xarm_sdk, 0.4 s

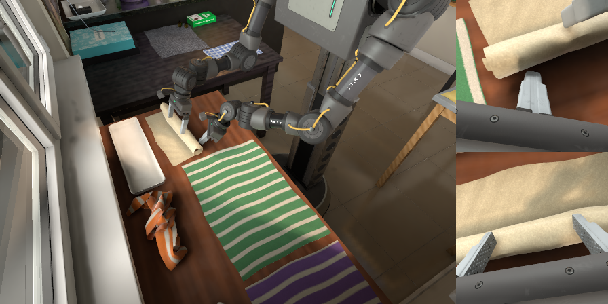R 571 -216 858, 34 1 -94, 5 -100 0, 110. L 512 -92 825, 53 -31 -79, -50 -86 1, 0. Camera 783 602 1606, -32 -57 -76, -86 51 -1
right.set_servo_cartesian([570.9, -216.2, 858.1, 179.7, -20.1, 3.0])
right.set_gripper_position(850)
left.set_servo_cartesian([511.6, -92.3, 824.9, 179.4, -37.8, -29.9])
left.set_gripper_position(0)

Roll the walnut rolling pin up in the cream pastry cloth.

right.set_servo_cartesian([587.2, -215.4, 854.7, 180.0, -20.1, 2.8])
left.set_servo_cartesian([521.0, -91.4, 825.1, 179.5, -37.8, -29.9])
left.set_gripper_position(3)
